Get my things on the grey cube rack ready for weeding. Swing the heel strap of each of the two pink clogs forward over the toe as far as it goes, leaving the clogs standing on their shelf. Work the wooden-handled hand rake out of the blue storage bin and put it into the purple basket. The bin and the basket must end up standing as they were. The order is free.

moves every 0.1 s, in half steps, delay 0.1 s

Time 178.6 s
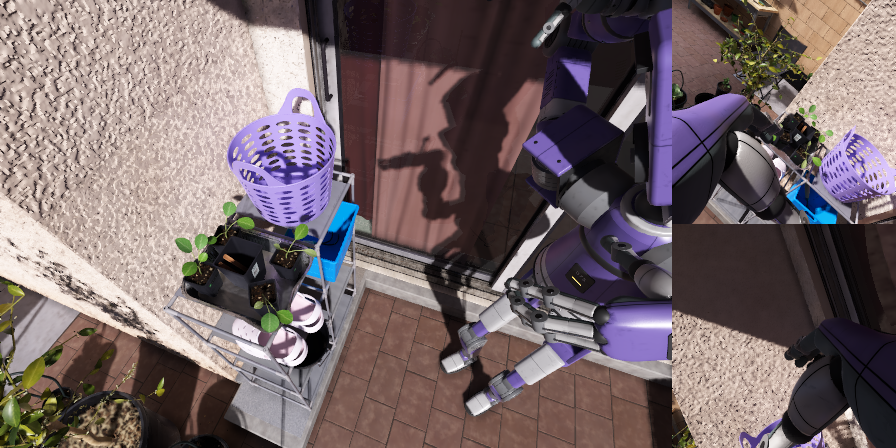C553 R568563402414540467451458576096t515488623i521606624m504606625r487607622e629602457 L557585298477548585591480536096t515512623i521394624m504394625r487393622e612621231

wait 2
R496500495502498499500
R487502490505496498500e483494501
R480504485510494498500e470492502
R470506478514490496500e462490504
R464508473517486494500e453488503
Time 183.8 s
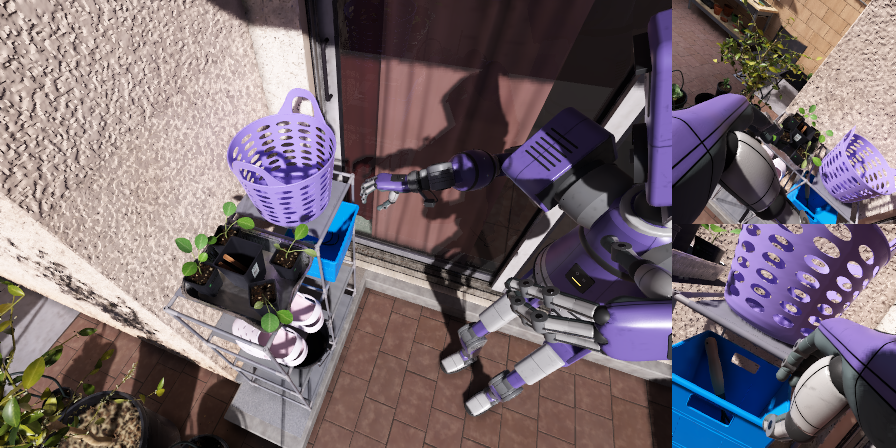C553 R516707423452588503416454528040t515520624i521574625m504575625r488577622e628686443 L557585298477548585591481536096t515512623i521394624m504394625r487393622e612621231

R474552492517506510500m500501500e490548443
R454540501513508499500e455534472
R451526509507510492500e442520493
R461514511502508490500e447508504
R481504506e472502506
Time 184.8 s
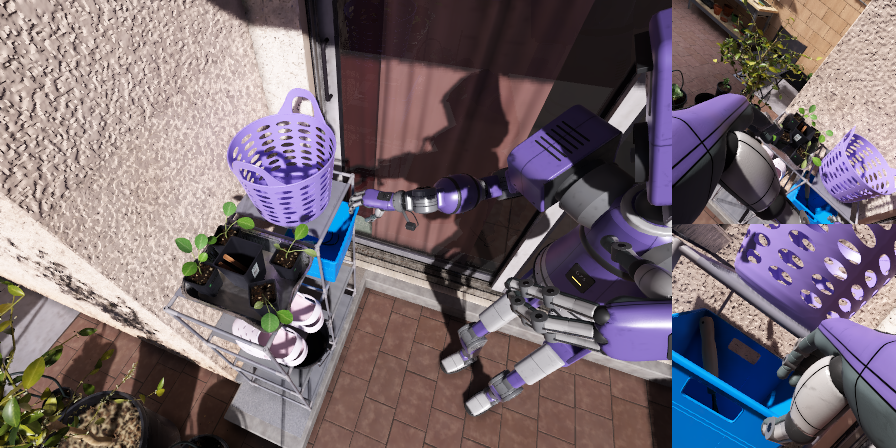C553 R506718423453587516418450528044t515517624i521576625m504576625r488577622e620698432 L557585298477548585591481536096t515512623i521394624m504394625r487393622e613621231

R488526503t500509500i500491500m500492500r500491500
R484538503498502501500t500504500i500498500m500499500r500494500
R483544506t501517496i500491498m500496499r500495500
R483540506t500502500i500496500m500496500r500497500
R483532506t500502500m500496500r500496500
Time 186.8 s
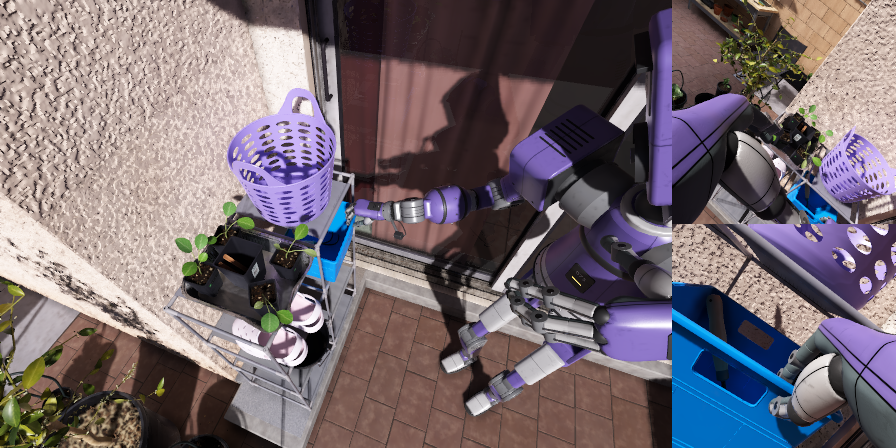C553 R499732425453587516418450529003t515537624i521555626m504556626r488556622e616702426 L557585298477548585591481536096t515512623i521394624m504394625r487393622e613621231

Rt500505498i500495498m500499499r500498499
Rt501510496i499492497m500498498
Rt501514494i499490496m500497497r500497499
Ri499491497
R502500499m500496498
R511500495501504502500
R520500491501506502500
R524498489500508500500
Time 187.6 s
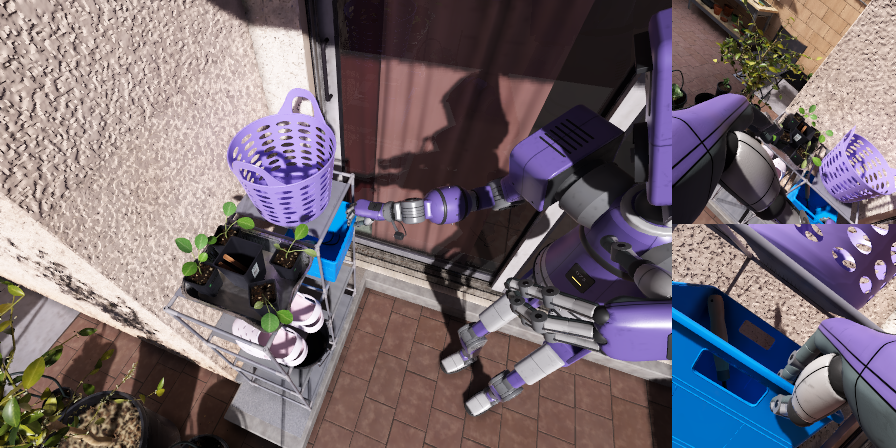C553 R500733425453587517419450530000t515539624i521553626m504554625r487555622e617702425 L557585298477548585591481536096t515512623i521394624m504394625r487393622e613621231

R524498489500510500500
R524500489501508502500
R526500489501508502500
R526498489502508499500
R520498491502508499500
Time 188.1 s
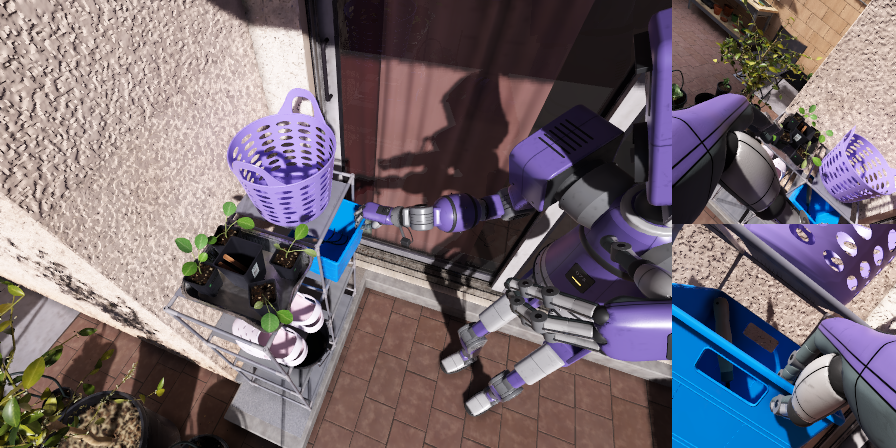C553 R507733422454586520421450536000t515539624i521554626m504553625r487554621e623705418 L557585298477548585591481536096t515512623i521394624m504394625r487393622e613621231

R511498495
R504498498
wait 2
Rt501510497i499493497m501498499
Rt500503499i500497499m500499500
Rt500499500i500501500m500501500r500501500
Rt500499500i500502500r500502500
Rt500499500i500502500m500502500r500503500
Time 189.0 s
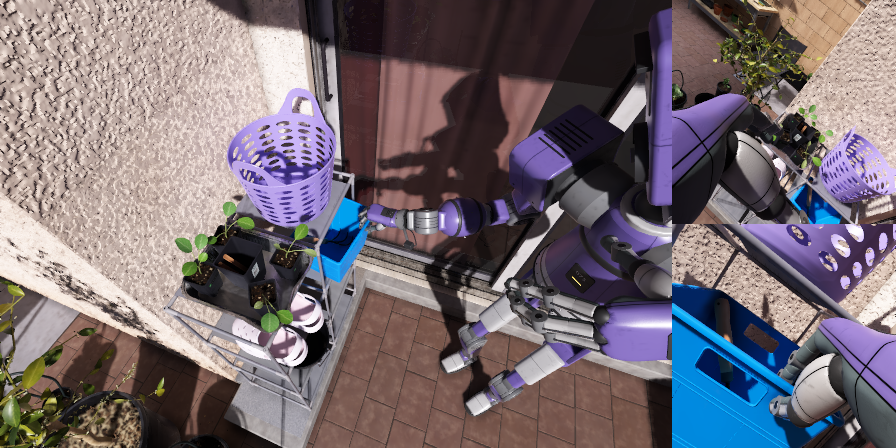C553 R510732421455587523422450538001t515538624i521554626m504554625r487554621e625706415 L557585298477548585591481536096t515512623i521394624m504394625r487393622e613621231

Rt500498500i500503500m500503500r500503500
Rt500495500i500507500m500507500r500507500
Rt500489500i500512500m500512500r500510500
Rt500484500i500515500m500515500r500513500
Rt500488500m500512500r500511500
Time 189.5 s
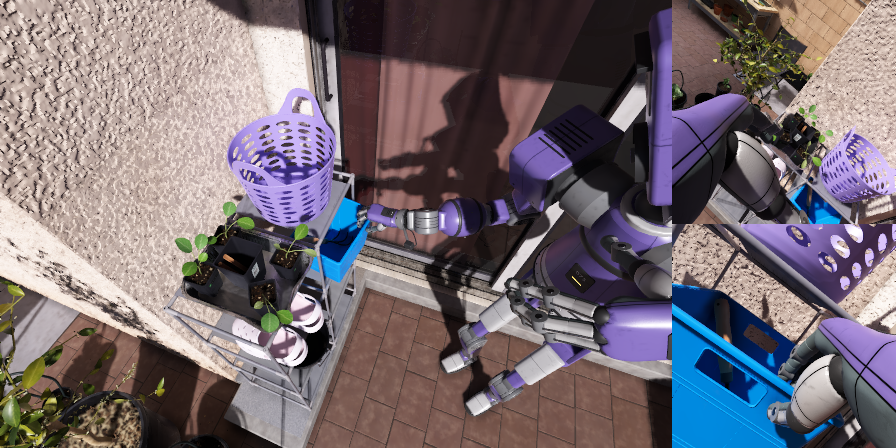C553 R510732421455586523422450538020t515529624i521564626m504564625r487564621e625706415 L557585298477548585591481536096t515512623i521394624m504394625r487393622e613621231

Rt500494500r500508500
hold
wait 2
R502498499
R505484498
R510468493e506494513
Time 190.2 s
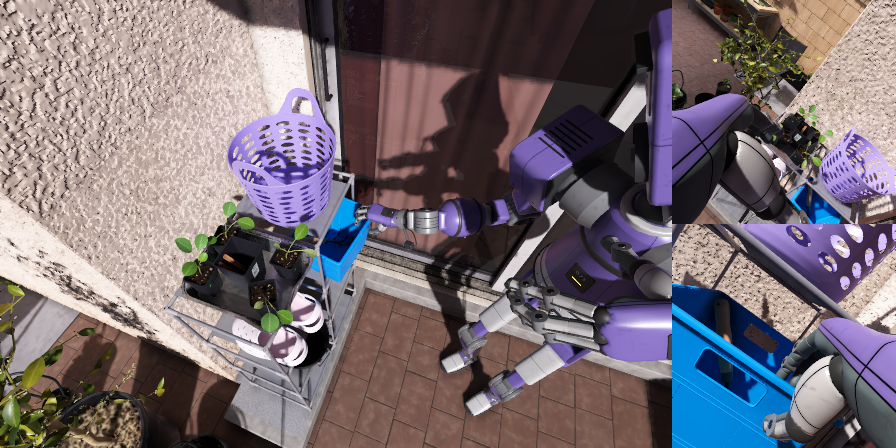C553 R510732421455586523422450538038t515520624i521573626m504573625r487574621e625706415 L557585298477548585591481536096t515512623i521394624m504394625r487393622e613621231

R512458492498502501500e507494515
R513454494495504504500
R505456496487510510500
R495462498480516513500e493508485
R484472503477518517500e482506495
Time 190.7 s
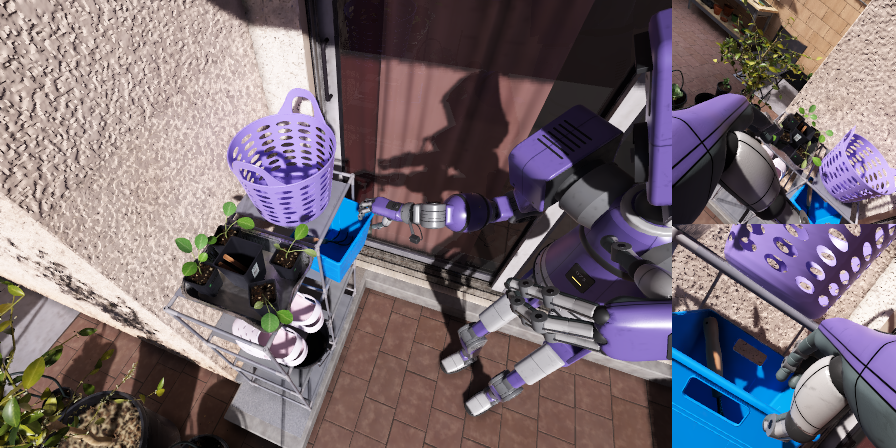C553 R512721419453586520426449543038t515520624i521573626m504573625r487574621e626705415 L557585298477548585591481536096t515512623i521394624m504394625r487393622e613621231

R474482510476518520500e476504500
R468492512475518518500e472506497
R465500516474520516500e470508487
R467512519473520514500e468508488
R464520523473520512500e466506493
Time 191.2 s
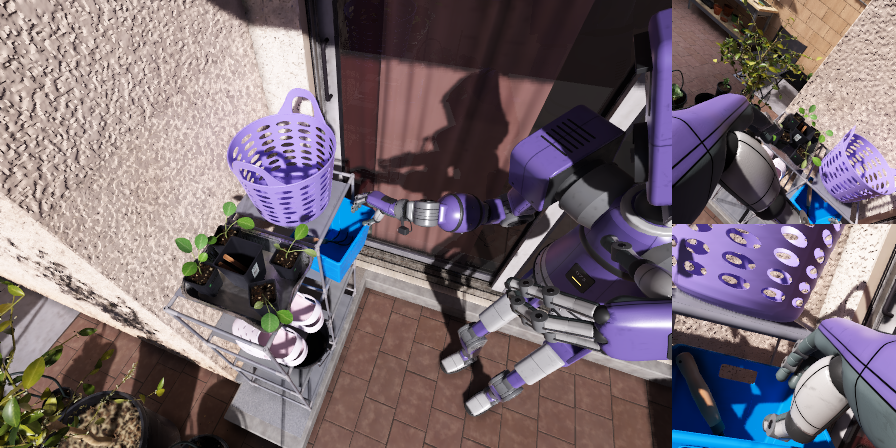C553 R505717421442581510444451567038t515520624i521573626m504573625r487574621e620707414 L557585298477548585591480536096t515512623i521394624m504394625r487393622e613621231

R461532522474518505500e460508489
R460538518477516502500e457508482
R459546512483512497500e453506484
R457548506491506491500
R456548504502500484500
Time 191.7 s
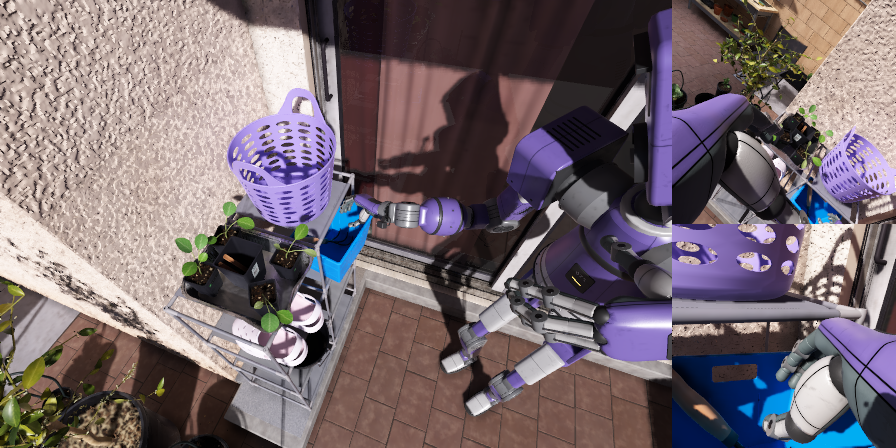C553 R495726426439579502458466584038t515520624i521573626m504573625r487574621e609709410 L557585298477548585591481536096t515512623i521394624m504394625r487393622e612621231

R452546502509494481500
R449532499512494482500
R446520496512496484500
R455512487506500489500
R469508481497504493500
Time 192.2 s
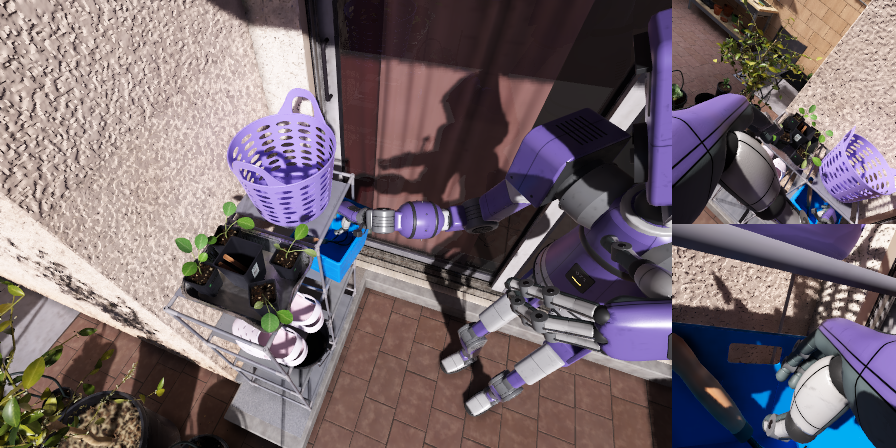C553 R483736426451587505451468581038t515520624i521573626m504573625r487574621e593707409 L557585298477548585591481536096t515512623i521394624m504394625r487393622e612621231

R487504486
hold
hold
R500500500
R499500498
R503500488497502499500
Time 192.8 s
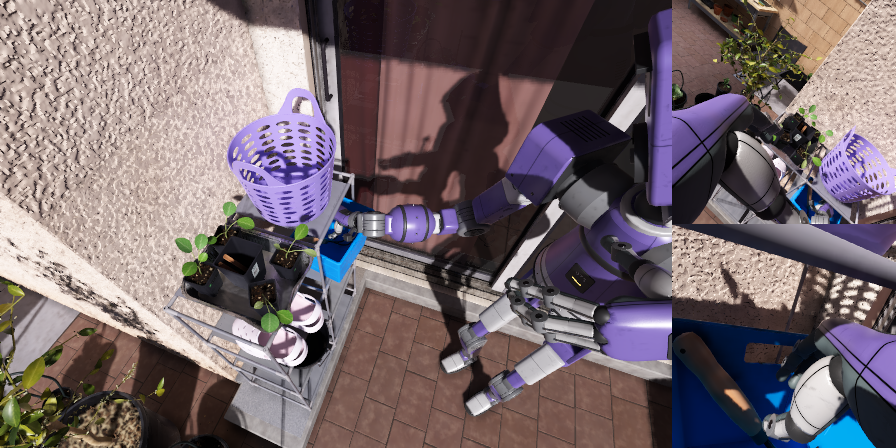C553 R478738424455589505451471582038t515520624i521573626m504573625r487574621e587707406 L557585298477548585591481536096t515512623i521394624m504394625r487393622e612621231

R508502479496504495500
R506504489499504492500
R498506505500502489500
R491518509494504487500e476490504
R487528506488506488500e471488500
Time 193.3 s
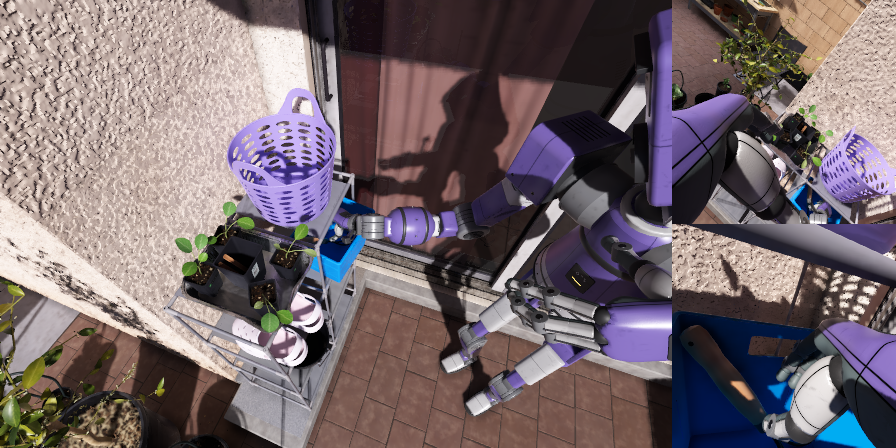C553 R479739421459591505452474584038t515520624i521573626m504573625r487574621e586707404 L557585298477548585591481536096t515512623i521394624m504394625r487393622e612621231

R484532498486508493500e474490490
R482532495487510499500
R481530493489510505500
R480526494492510510500
R479524496493510514500
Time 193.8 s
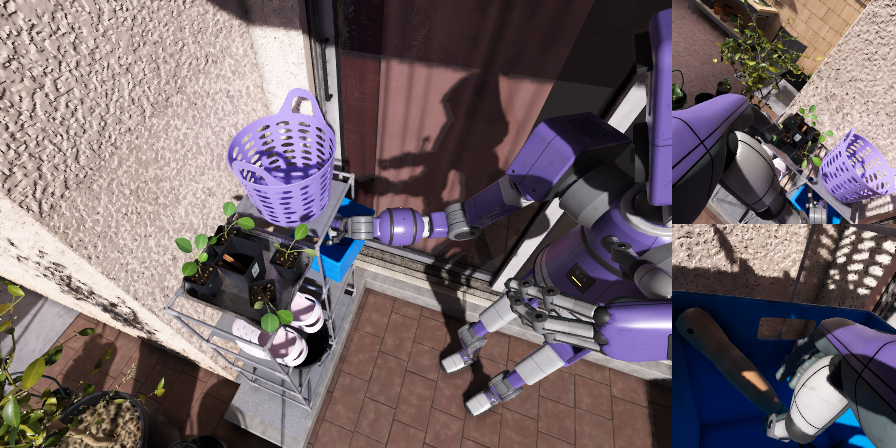C553 R474747421464593497457486589038t515520624i521573626m504573625r487574621e579704402 L557585298477548585591481536096t515512623i521394624m504394625r487393622e613621231

R479520498496510515500
R488510499
hold
R500500500
hold
Rt500503500i500496499m500498500r500498500
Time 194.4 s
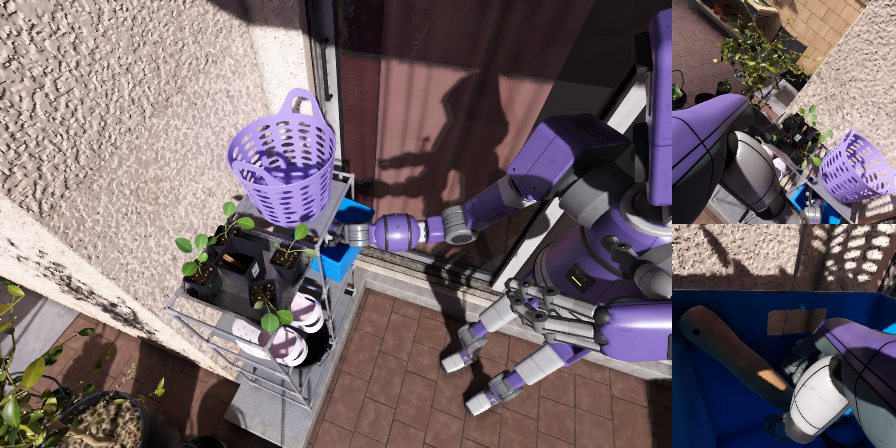C553 R470751420455589496464486592038t515520624i521573626m504573625r487574621e576704399 L557585298477548585591481536096t515512623i521394624m504394625r487393622e613621231

Rt500505500i500494499m500496500r500495500
Rt500505500i500495500m500496500
Rt500504500i500496500m500496500r500495500
Rt500504500i500496500m500496500r500495500
Rt500504500i500495500m500496500r500495500
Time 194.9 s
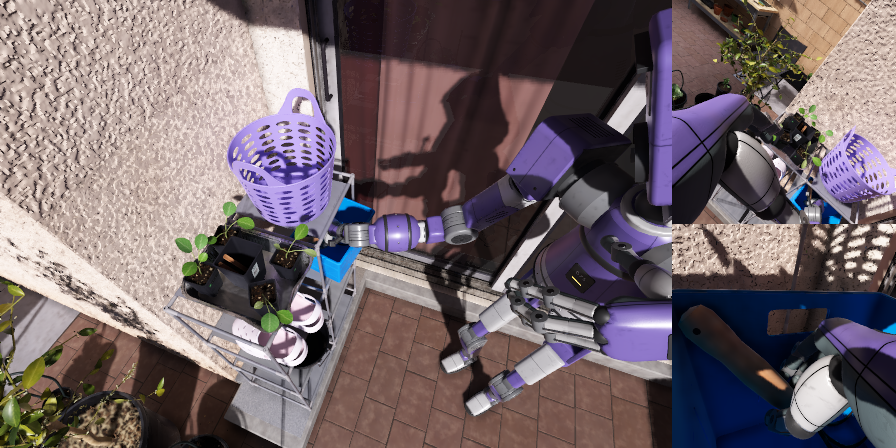C553 R470751420455589496464486592026t515526624i521566625m504568625r487568621e576704399 L557585298477548585591481536096t515512623i521394624m504394625r487393622e613621231

Rt500504500m500496500r500495500
Rt500504500i500496500m500496500r500495500
Rt500501500i500501500m501500500r500495500
Rt500506498i500496499m500499499r500499500
Rt501513496i500493498m500497499r500498499
Rt502519494i499490497m500495498r501497499
hold
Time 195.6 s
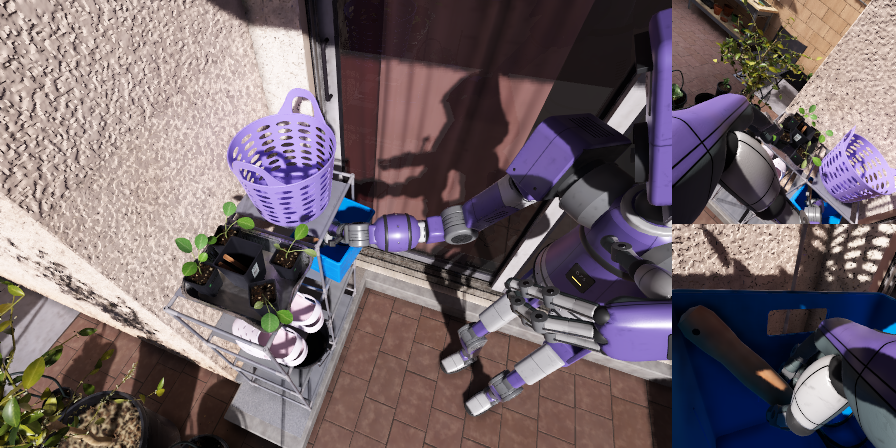C553 R470751420455589496464486592018t515530624i521562625m504564625r487562622e576704399 L557585298477548585591481536096t515512623i521394624m504394625r487393622e613621231

Ri499490497m500495499
Rr500497499
Ri500490497
Rt501518494
R500496500
R505486498496500502500
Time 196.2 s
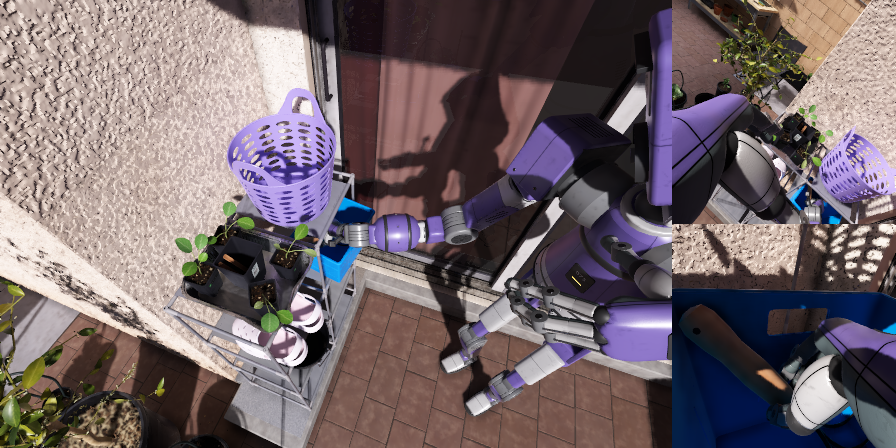C553 R470751420455589496464486592017t515531624i521562625m504564625r487562621e576704399 L557585298477548585591481536096t515512623i521394624m504394625r487393622e613621231

R508474494495500504500
R509466491499502507500
R507462490504502509500
R505460487513504514500
R504458480519506518500
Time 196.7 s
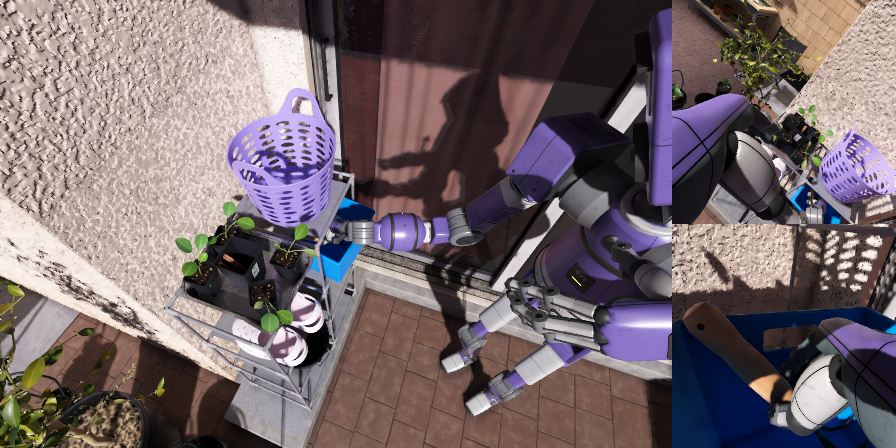C553 R472743418450587498466483592017t515531624i521562625m504564625r487562621e580705398 L557585298477548585591481536096t515512623i521394624m504394625r487393622e613621231

R505460476523506518500e512506492
R507464473528508518500e510504502
R514470472533510516500e508504494
R518474472534510513500e505502496
R519476474535508510500e499498503
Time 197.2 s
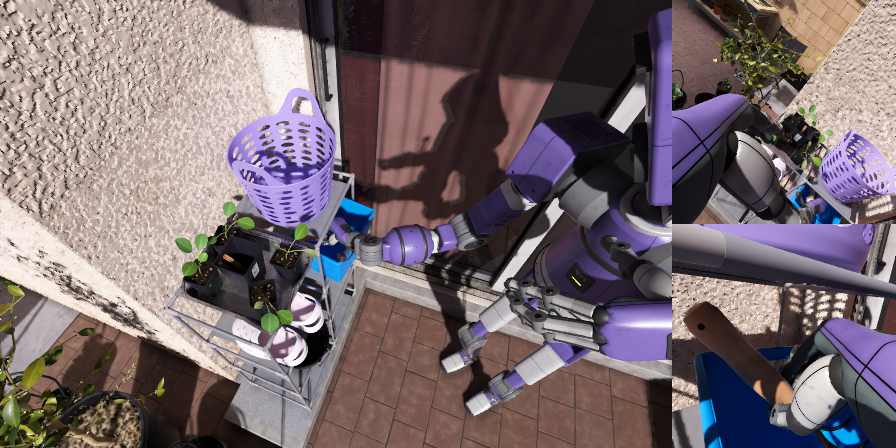C553 R474733412438575523477455586017t515531624i521562625m504564625r487562621e583707396 L557585298477548585591480536096t515512623i521394624m504394625r487393622e612621231

R519480478536506508500e496498500
R513484479537504505500e492498493
R507486481537502503500
R505488487537500499500
R505490491538500496500
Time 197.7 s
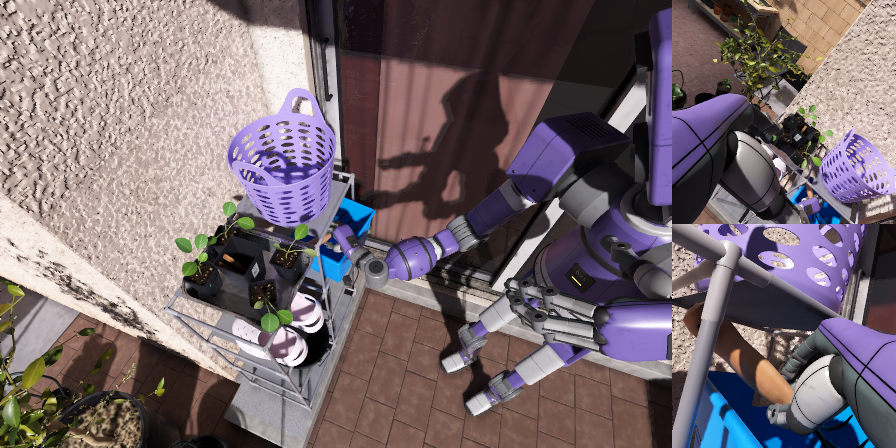C553 R477728408436559549484427566017t515531624i521562625m504564625r487562621e582707395 L557585298477548585591480536096t515512623i521394624m504394625r487393622e613621231

R507490501536502493500
R513490505534504489500
R519488509532506488500
R526488510529510487500
R529486511523512488500
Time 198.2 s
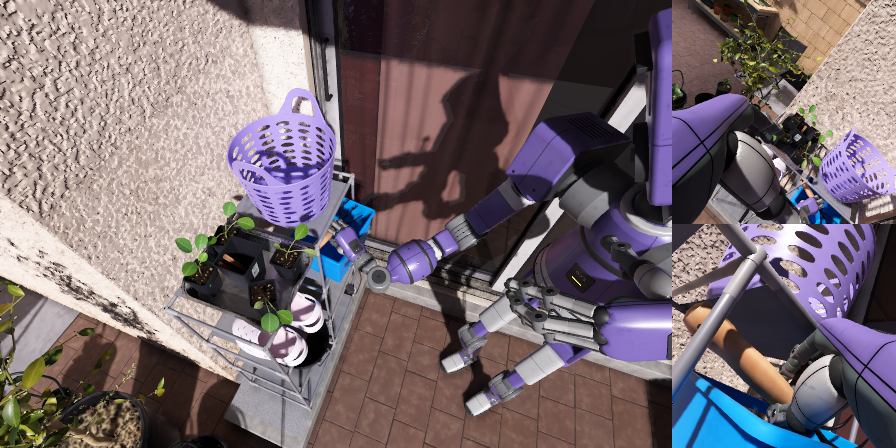C553 R481724409443545568478411540017t515531624i521562625m504564625r487562621e581706396 L557585298477548585591481536096t515512623i521394624m504394625r487393622e613621231

R531486510519512489500
R530486508517514488500t501517495m501495498
R529486507514516487500
R530484508511518486500
R532482508509520485500
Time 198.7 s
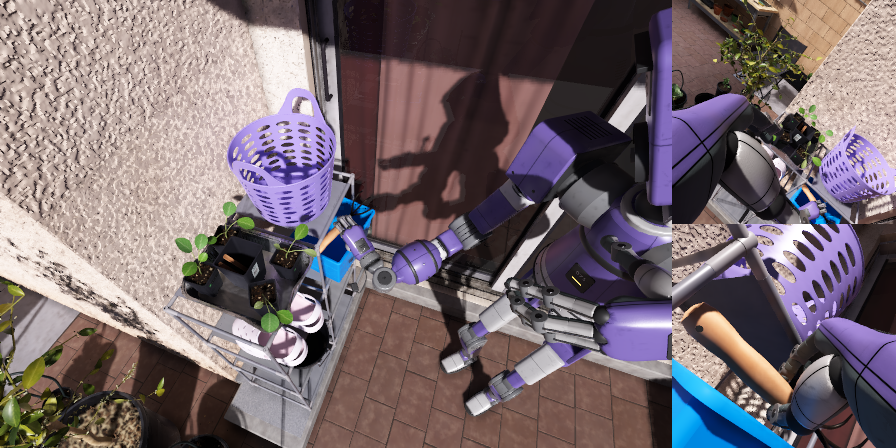C553 R490720412458539582471409529017t515531624i521562625m504563625r487562621e585707396 L557585298477548585591481536096t515512623i521394624m504394625r487393622e613621231

R534476507504524485500
R534474507501526482500
R535474504495528478500
R535476500488528479500
R536480493480524480500
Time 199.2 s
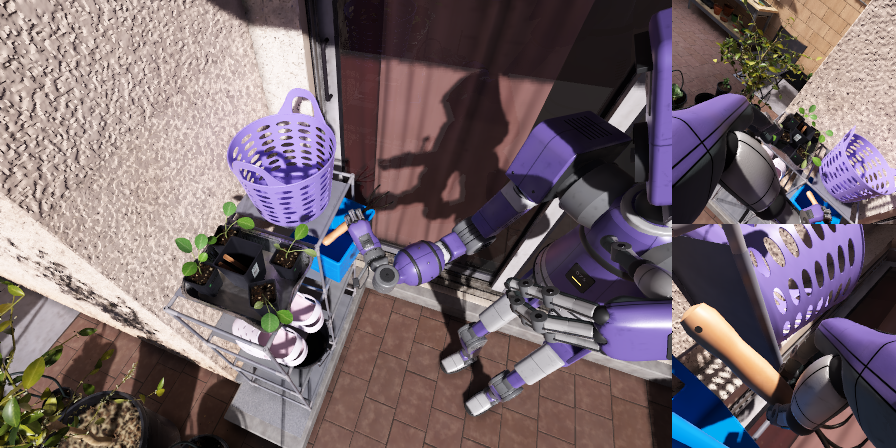C553 R499715414482543589464413534017t515530624i521562625m504563625r487562621e586708393 L557585298477548585591481536096t515512623i521394624m504394625r487393622e613621231

R537486485472516482500
R535490480468510488500
R531494477466506493500
R521496478466500498500
R512496484471498500500
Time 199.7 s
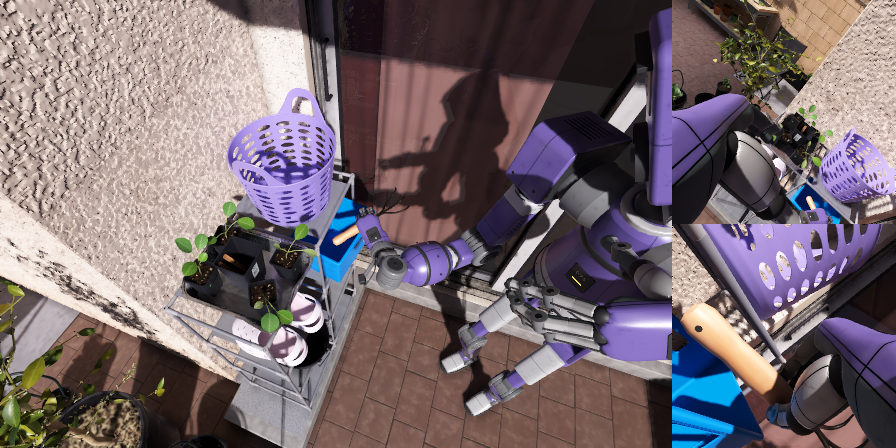C553 R510712409501568573459433562017t515530624i521562625m504563625r487561621e589709385 L557585298477548585591481536096t515512623i521394624m504394625r487393622e613621231

R507496490483500501500
hold
hold
R501498517506488499500
R503496536510476498500e534510561
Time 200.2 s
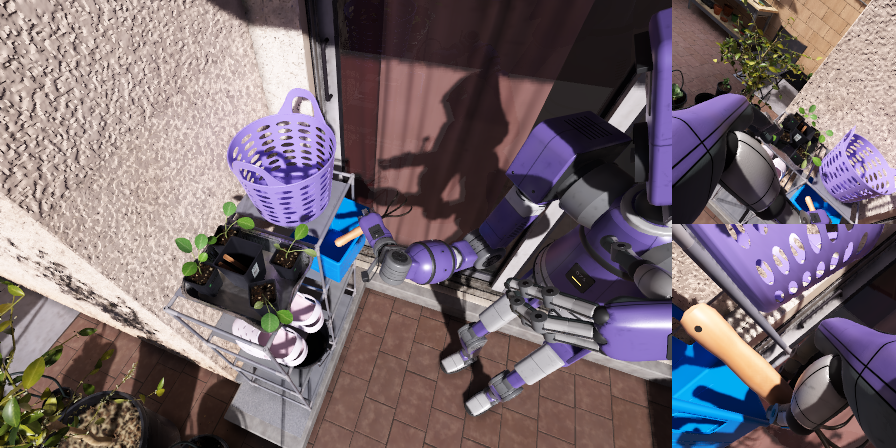C553 R511712407499575566458440568017t515530624i521562625m504563625r487561621e591710382 L557585298477548585591480536096t515512623i521394624m504394625r487393622e613621231

R506494548513468499500e540506598
R508490551513466499500e545498609
R509486555509464500500e555490603
R512480560505464502500e564480603
R512470567500466504500
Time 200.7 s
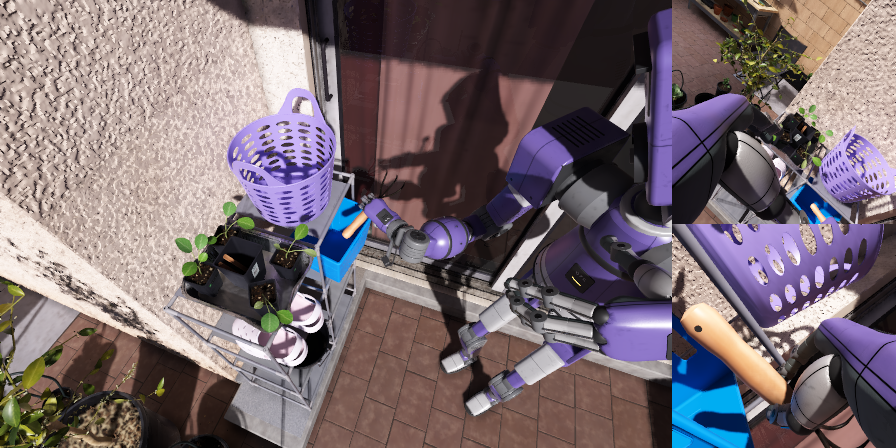C553 R512709421479568570440435545017t516530624i521562625m504563625r487561621e602710406 L557585298477548585591480536096t515512623i521394624m504394625r487393622e612621231

R510456577495466504500
R502436578489468500500
R493420573482472495500e520440598
R486406561480474489500e492434594
R482398548482476484500e471434581
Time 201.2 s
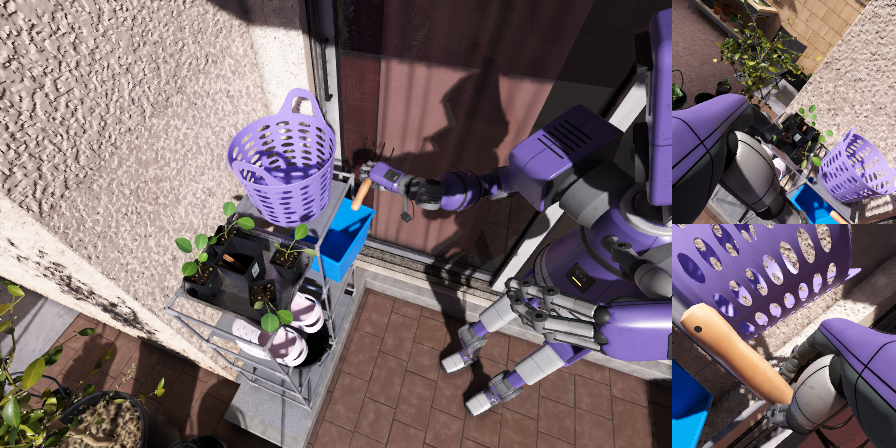C553 R512694440461574554428439532017t516530624i521562625m504563625r487561621e615698433 L557585298477548585591481536096t515512623i521394624m504394625r487393622e613621231

R485394531483478486500e458440563
R489390516484480488500e449442552
R496392502486484489500e439446540
R497388493490486492500e432444535
R494392483490488493500e428438530
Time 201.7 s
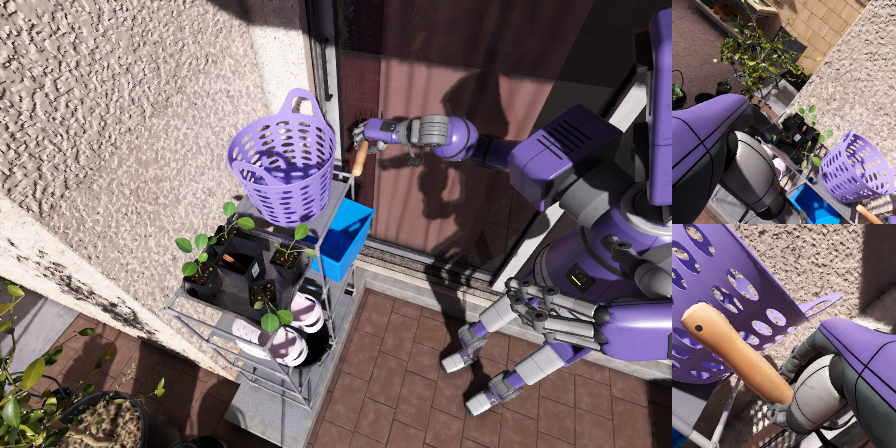C553 R509665444462585535416452525017t516531624i521562625m504563625r487561621e604681450 L557585298477548585591481536096t515512623i521394624m504394625r487393622e613621231

R493392475489488494500e422426526
R485398467489490494500e426414525
R478402461490492493500e431400522
R470402457490494493500
R462408454490496493500
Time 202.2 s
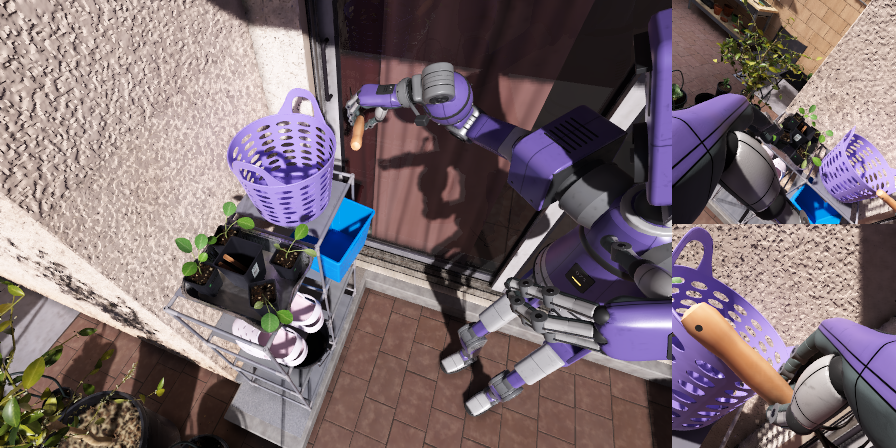C553 R505637436464590523411459520017t516531624i521562625m504563625r487561621e584660457 L557585298477548585591481536096t515512623i521394624m504394625r487393622e612621231

R455412452488498492500
R448412449488500492500
R441424447485502491500
R434434446481504491500
R423448447474504492500
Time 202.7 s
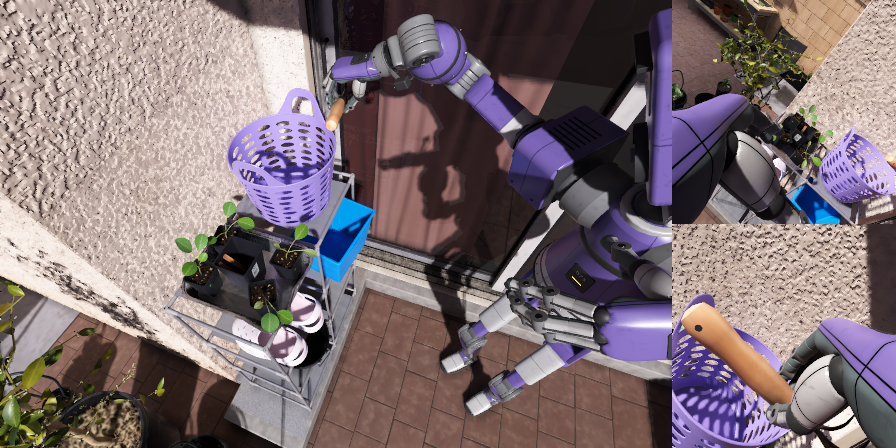C553 R492615422473595512408470525017t516531624i521562625m504563625r487561621e573622456 L557585298477548585591481536096t515512623i521394624m504394625r487393622e613621231

R417464452472504491500
R414482464467506491500
R417496476464506492500
R424510492464506492500
R428520506464508492500
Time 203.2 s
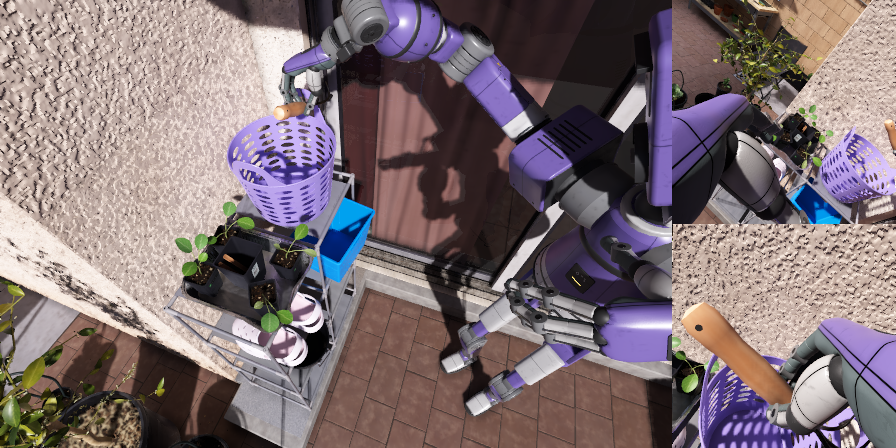C553 R471609410482597485407489535017t516531624i521562625m504563625r487561621e564599441 L557585298477548585591481536096t515512623i521394624m504394625r487393622e613621231

R434530519464512494500
R439538530465512496500
R444544541470514496500
R448544550474514496500
R462534541484512498500
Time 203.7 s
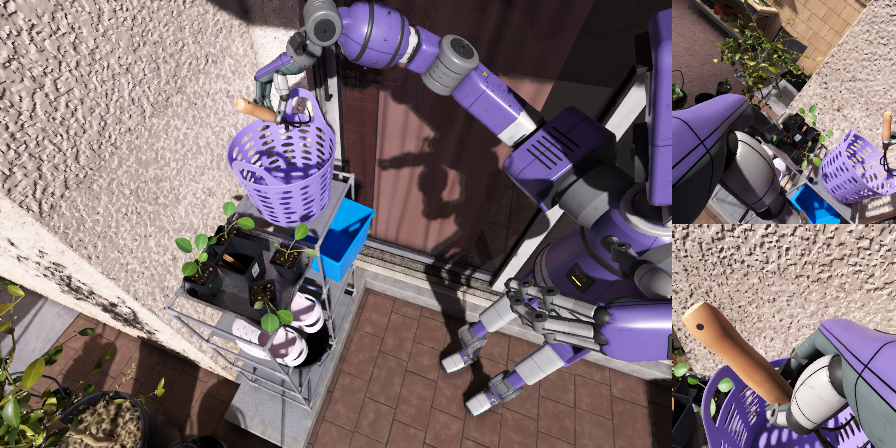C553 R456616415485590459411506545017t516531624i521562625m504563625r487561621e554601431 L557585298477548585591481536096t515512623i521394624m504394625r487393622e613621231

R476524529491508500500
R489512516496504500500t499517495m500495498r500499500
R497504508
hold
hold
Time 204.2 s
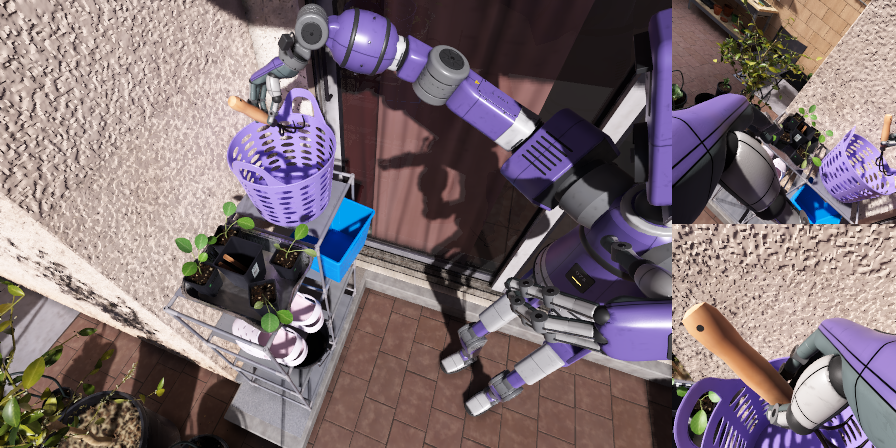C553 R450622422484586452414511549017t515531624i521562625m504563625r487562621e549604427 L557585298477548585591481536096t515512623i521394624m504394625r487393622e613621231

R501518502500504500500
R502538504500506500500
R501560508499510498500
R502574510499512498500
R502588510501512497500
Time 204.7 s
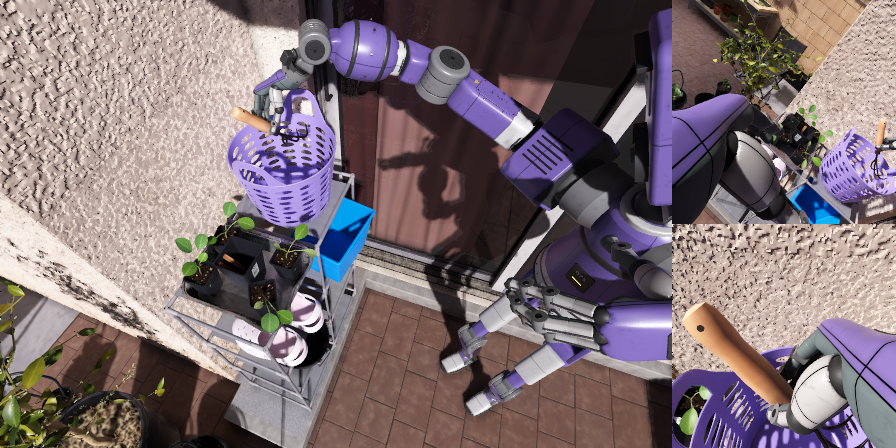C553 R450631423482586453417512554017t515531624i521562625m504564625r487562622e552607432 L557585298477548585591481536096t515512623i521394624m504394625r487393622e613621231

R501590506503510497500
R500594504505508496500
R498592501505504496500
R497588499506502495500e490532502
R496582495506500493500e486526493
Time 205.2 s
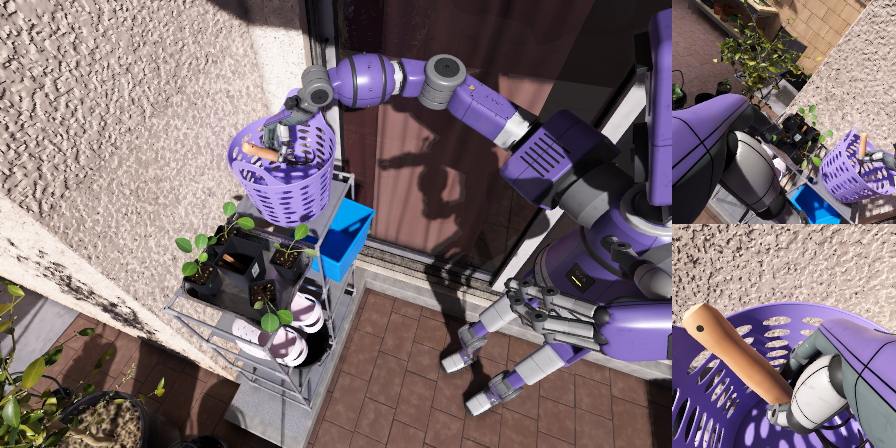C553 R450656424482588457421513560017t515531624i521562625m504564625r487562622e554615438 L557585298477548585591481536096t515512623i521394624m504394625r487393622e613621231

R497572497506500493500e487520490
R498560496508500494500t501517494r500497499e486514489
R498550496508500494500e485508485
R498540495506500495500
R497538497506500495500
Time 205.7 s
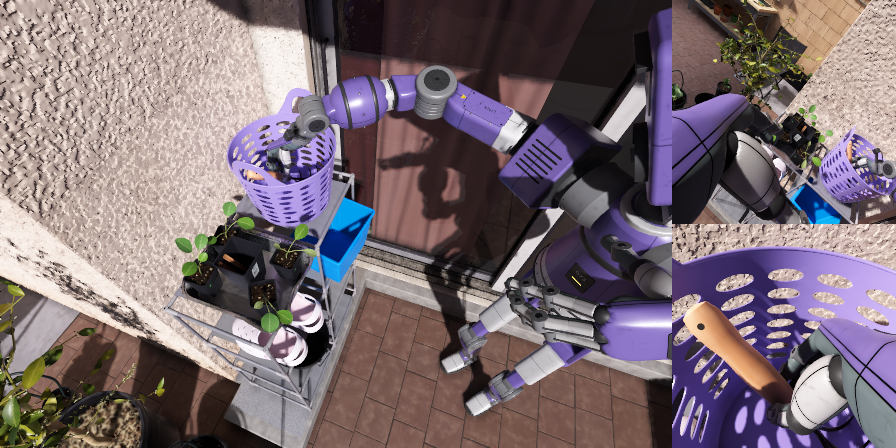C553 R449674423487592463422514561017t515531624i521562625m504563625r487561621e550620436 L557585298477548585591481536096t515512623i521394624m504394625r487393622e613621231

R497528499505500496500
R500516500503500497500
hold
hold
R500500500
R500502500t500513496i500493497m500497498r501499500 L498502501t500498501i500502501m500503500r500503500
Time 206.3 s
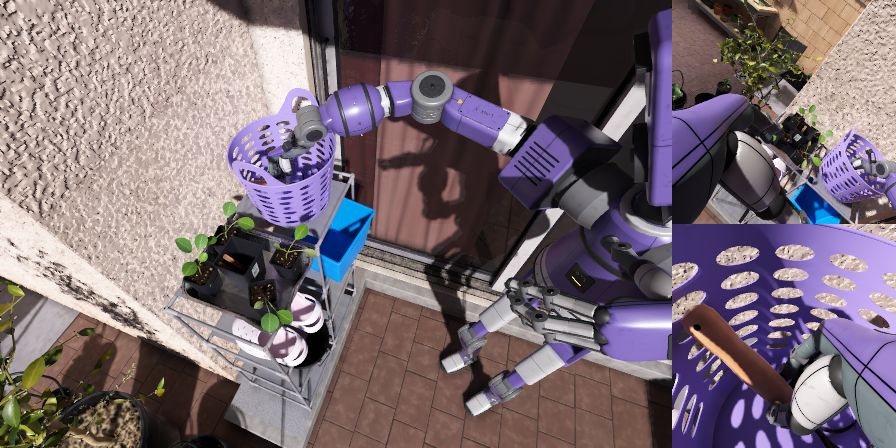C553 R449679423490594466422514562017t516531624i521562625m504563625r487561621e547621433 L557585298477548585591481536096t515512623i521394624m504394625r487393622e612621231

Rt500504499i500497499m500499499r500499500 L486512504496502506500t500492501i500508501m500508500r500509500
R500496500t500499500i500501500m500501500r500501500 L473524508492504512500t500489501i500511501m500512500r500512500
R500480500500496504500t500499500i500501500m500501500r500501500 L457538513488504516500t500488500i500513500m500512500r500512500
R500460500499490512500t500499500i500502500m500502501r500502500 L446548517486506522500t500488500i500511500m500512500r500512500
R504442500498486521500t500498500i500502500m500503501r500503500 L439556521484508527500t500495500i500501500m500503500r500506500
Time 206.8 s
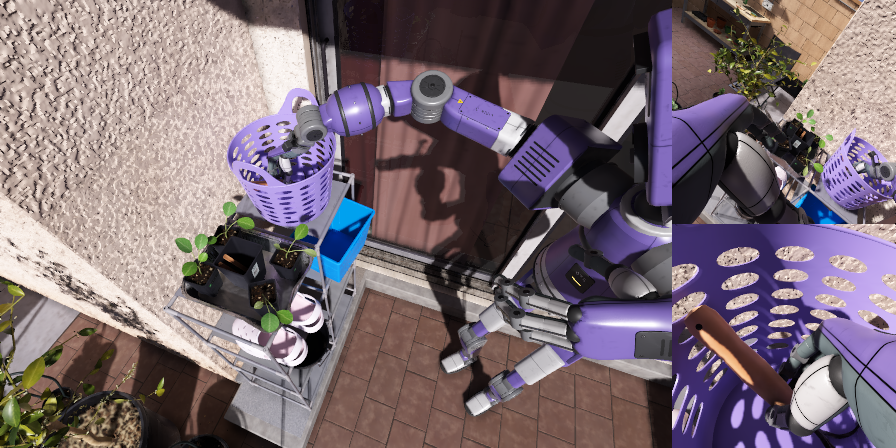C553 R449678423489593466422513561021t516528624i521564626m504564625r487561621e548621434 L551590300475551582593490535080t515501624i521407626m504406625r488405622e611625231

R509430500499482527500t500495500i500506500m500506501r500508500 L435562521483508530500t500487500i500506500m500504500r500507500
R514426502500480529500t499490500i500511500m500511500r500512500 L434564519483508530500t500497500i500502500r500502500
R521428502500480529500t499488500i500512500m500512500r500515500 L436562518483508530500t500497500i500504500m500505500r500504500
R529430502499480531500 L438564519481508531500t500496500i500502500m500501500r500502500
R537434503499480531500 L443564519483506530500t501481498i500510500m500505500
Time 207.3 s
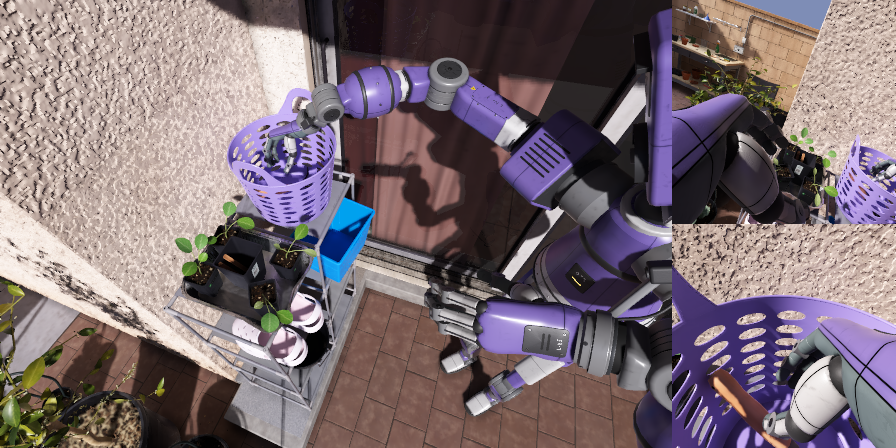C553 R451659423473589463412493547041t515519624i521575626m504575625r487574621e559621446 L533607305467556576594520526062t515490624i521414626m504413625r488415622e606640234

R546434506501482532500 L443566519483506530500t500501500i500501500m500502500
R554434504502484534500 L445566518483506532500t500506500i500499500m500502500
R558438502502486534500 L448566517483506532500i500497500
R563442503504488533500e555566526 L450566516483506530500
R570446504506490532500 L451568518481506531500
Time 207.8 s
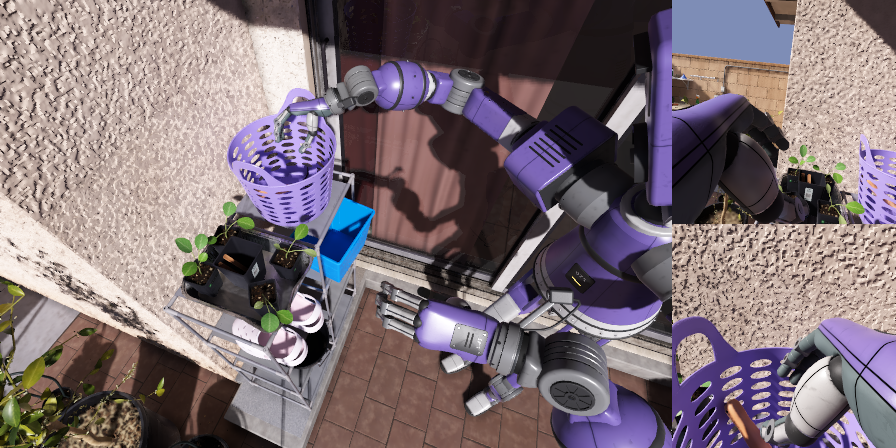C553 R463641424453578459412464533049t515515624i521579626m504579626r487580621e575636458 L518624309456557569586550514057t515489624i521417626m504416625r488416622e604655238

R575454506507492534500 L455568518482506532500
R577468505507494534500 L457570517483504532500
R583480504509496535500 L457568517483504532500
R586502505511498534500e579584491 L461566515483504530500
R588522505512498532500 L462566517483502530500
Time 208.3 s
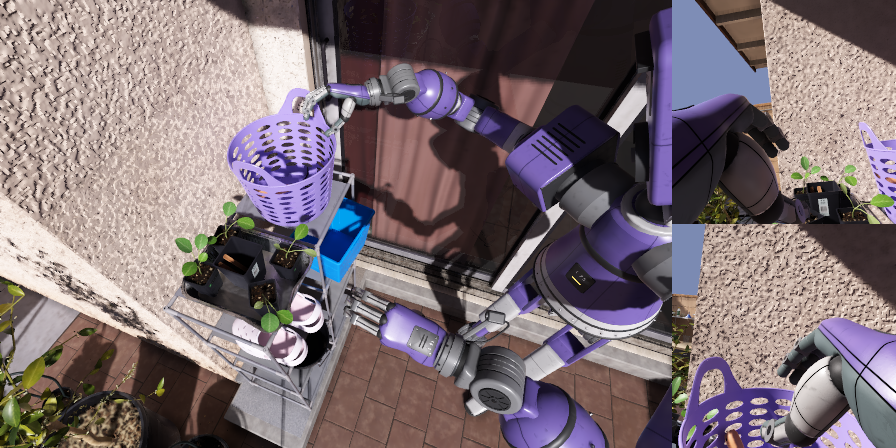C553 R481630425434564460425438525049t515515624i521579626m504579626r487580621e592657460 L506641314444554563570572501058t515490624i521417626m504416625r488416622e604667244

R587548503516500530500 L464568518483502532500
R580568502517502528500 L464566518483502532500
R570584499516504521500 L464564516483502530500
R565590499515506519500 L464558518483502525500
R562594496515506515500 L472546515487502519500
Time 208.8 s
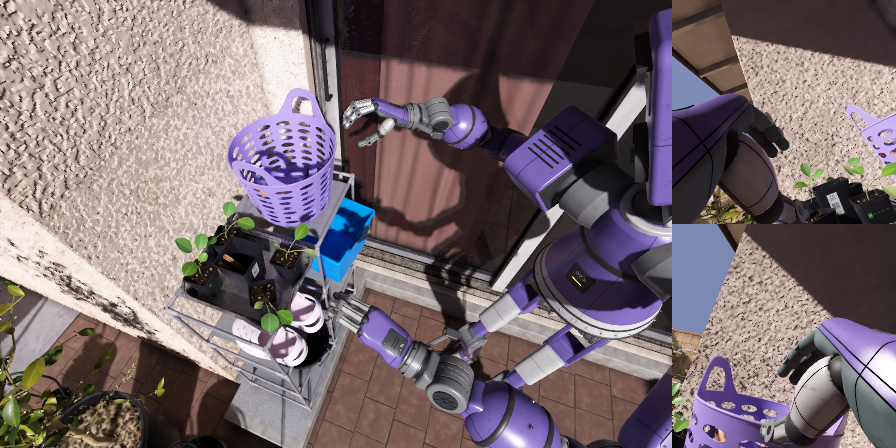C553 R505642426416546471449415514050t515515624i521579626m504579626r487580621e620680451 L494661319430544556544589484058t515490624i521417626m504416625r488416622e601672250

R559594495516506511500 L481532511490502513500
R560594493515508509500 L489516505494500507500
R563590489514510507500
R558578487513510505500 L500500500
R552568488512508501500
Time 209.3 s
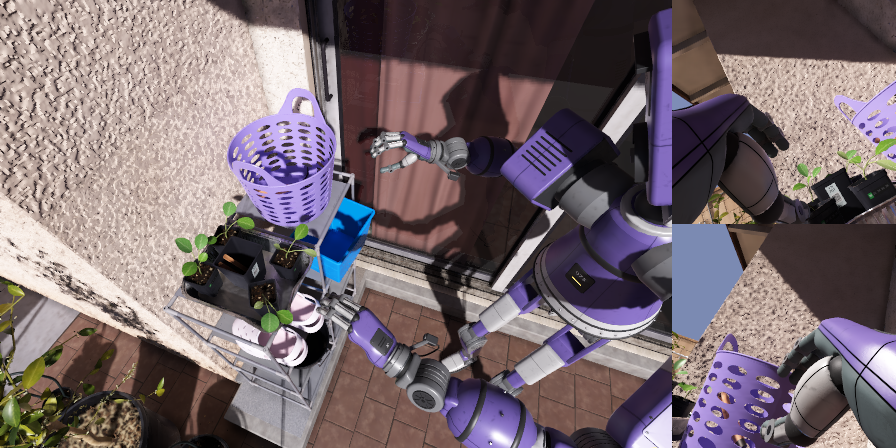C553 R520663426409539483460409506050t515515624i521579626m504579626r487580621e647683436 L489668321426541553533591477058t515490624i521417626m504416625r488416622e597672254

R537552490509506500500
R525536493506504499500
R514520496
hold
hold
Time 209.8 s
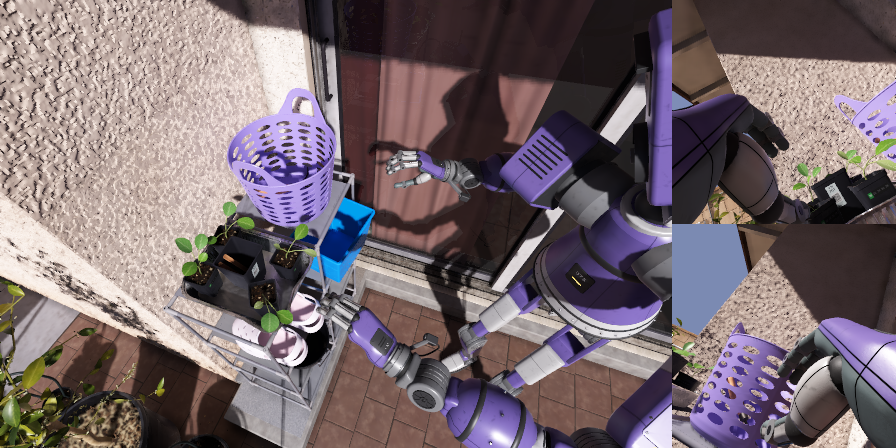C553 R531678423408538493462408500050t515515624i521579626m504579626r487580621e658682428 L489668321426541553534591477058t515490624i521417626m504416625r488416622e597672255

hold
R500500500500502500500
hold
R500504500 L500508500
R498514501e498502501 L498518501502500499500e498522501
